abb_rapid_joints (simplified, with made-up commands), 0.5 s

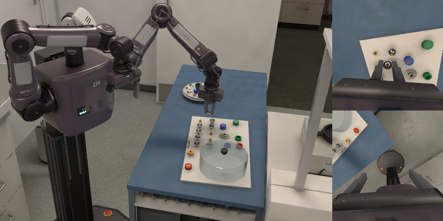R joints 166 9 -110 107 -52 70 -161, 305 37 1216, 0 0 -100, 0 -100 0, 110. L joints 5 131 -38 110 -48 29 38, 315 548 963, 0 -1 -100, 92 39 0, 23. Torso joints 705. Base. Camera 1333 -785 1952, -60 61 -51, 71 71 1
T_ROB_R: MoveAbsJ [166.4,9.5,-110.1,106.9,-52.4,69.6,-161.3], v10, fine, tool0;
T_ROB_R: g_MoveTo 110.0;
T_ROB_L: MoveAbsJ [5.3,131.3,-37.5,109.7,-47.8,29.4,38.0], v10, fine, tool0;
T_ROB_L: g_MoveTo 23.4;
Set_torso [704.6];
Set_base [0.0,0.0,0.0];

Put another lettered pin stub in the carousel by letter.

T_ROB_R: MoveAbsJ [166.4,9.5,-110.2,106.9,-52.4,69.6,-161.4], v10, fine, tool0;
T_ROB_L: MoveAbsJ [12.5,134.8,-59.1,102.7,-41.1,34.2,20.5], v300, fine, tool0;
T_ROB_L: g_MoveTo 0.5;
